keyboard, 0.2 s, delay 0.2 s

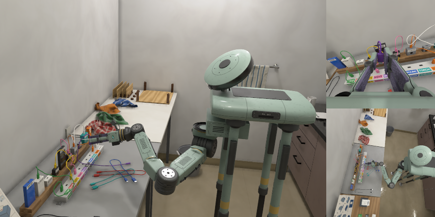R -338 706 1569, -97 25 5, 13 28 95, 16. Base. Camera 1734, 1 31 95, 100 -4 0

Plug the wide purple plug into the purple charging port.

> x15
